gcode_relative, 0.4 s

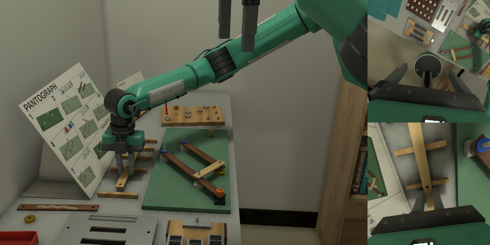R 688 -253 803, 0 -1 -100, -95 30 0, 21. L 493 74 1237, 0 0 -100, 0 -100 0, 110. Base. Camera 723 698 1361, -20 -90 -40, -98 21 0

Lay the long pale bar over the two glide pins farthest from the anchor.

T1 G91 G1 X-6.2 Y-3.0 Z28.5 A0.0 B0.1 C-1.5 S0.0
